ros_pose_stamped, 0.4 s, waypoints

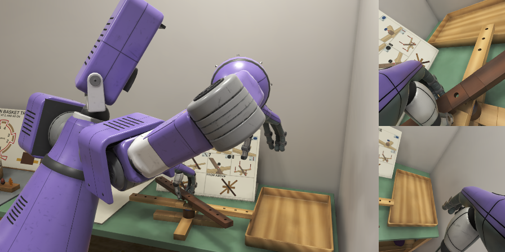R 404 -267 381, 0 0 -100, 100 0 0, 96, tips 15 -12 123, 21 106 124, 4 106 125, -13 107 122. L 475 122 94, -3 -2 -100, -98 18 2, 26, tips 15 -24 124, 20 -65 126, 5 -65 125, -12 -65 122. Base. Camera -340 -862 699, 62 74 -26, 76 -65 0
right_pose: {position: {x: 0.4043, y: -0.2668, z: 0.3807}, orientation: {x: -0.706, y: -0.708, z: 0.000, w: 0.001}}
right_gripper: {position: 0.0960}
right_thumb: {thumb_x: 0.0149, thumb_y: -0.0120, thumb_z: 0.1231}
right_index: {index_x: 0.0211, index_y: 0.1056, index_z: 0.1242}
right_middle: {middle_x: 0.0040, middle_y: 0.1063, middle_z: 0.1253}
right_ring: {ring_x: -0.0125, ring_y: 0.1067, ring_z: 0.1216}
left_pose: {position: {x: 0.4751, y: 0.1217, z: 0.0940}, orientation: {x: 0.641, y: -0.767, z: -0.001, w: 0.015}}
left_gripper: {position: 0.0261}
left_thumb: {thumb_x: 0.0154, thumb_y: -0.0242, thumb_z: 0.1242}
left_index: {index_x: 0.0200, index_y: -0.0654, index_z: 0.1256}
left_middle: {middle_x: 0.0045, middle_y: -0.0652, middle_z: 0.1249}
left_ring: {ring_x: -0.0124, ring_y: -0.0648, ring_z: 0.1215}
base: {forward: 0.0000, left: 0.0000, turn_left: 0.000}

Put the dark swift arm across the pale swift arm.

right_pose: {position: {x: 0.4043, y: -0.2671, z: 0.3807}, orientation: {x: -0.707, y: -0.708, z: 0.000, w: 0.000}}
left_pose: {position: {x: 0.4739, y: 0.1212, z: 0.0916}, orientation: {x: 0.627, y: -0.778, z: -0.019, w: 0.012}}
left_gripper: {position: 0.0118}
left_thumb: {thumb_x: 0.0159, thumb_y: -0.0551, thumb_z: 0.1132}
left_index: {index_x: 0.0203, index_y: -0.0496, index_z: 0.1203}
left_middle: {middle_x: 0.0047, middle_y: -0.0561, middle_z: 0.1217}
left_ring: {ring_x: -0.0122, ring_y: -0.0617, ring_z: 0.1207}
base: {forward: 0.0000, left: -0.0001, turn_left: 0.000}
